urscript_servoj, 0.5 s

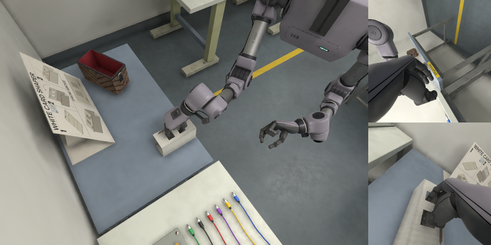R joints 36 -8 81 -27 -86 30, 640 -266 79, 0 0 -100, 84 -54 0, 17, tips 15 24 124, 22 69 126, 5 44 74, -11 40 66, -27 38 59. L joints -16 2 116 -120 54 33, 433 73 48, 94 -14 -30, 19 97 14, 26, tips 15 -26 124, 22 -68 125, 5 -67 125, -11 -40 66, -27 -38 60. Torso joints 375. Base. Camera 983 -15 935, -41 -25 -87, -58 82 4
servoj([0.6288, -0.1408, 1.4208, -0.4695, -1.4995, 0.5220]) # right
rq_move(210) # right
set_thumb([0.015, 0.024, 0.124]) # right
set_index([0.022, 0.069, 0.126]) # right
set_middle([0.005, 0.044, 0.074]) # right
set_ring([-0.011, 0.040, 0.066]) # right
set_little([-0.027, 0.038, 0.059]) # right
servoj([-0.2791, 0.0391, 2.0301, -2.0985, 0.9470, 0.5776]) # left
rq_move(186) # left
set_thumb([0.015, -0.026, 0.124]) # left
set_index([0.022, -0.068, 0.125]) # left
set_middle([0.005, -0.067, 0.125]) # left
set_ring([-0.011, -0.040, 0.066]) # left
set_little([-0.027, -0.038, 0.060]) # left
set_torso([0.375])
set_base([0.000, 0.000, 0.0000])

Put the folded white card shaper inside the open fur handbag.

rq_move(245) # right
set_thumb([0.015, 0.033, 0.125]) # right
set_index([0.021, 0.061, 0.126]) # right
set_ring([-0.011, 0.040, 0.065]) # right
set_little([-0.027, 0.038, 0.060]) # right
rq_move(185) # left
set_base([0.000, 0.000, -0.0003])
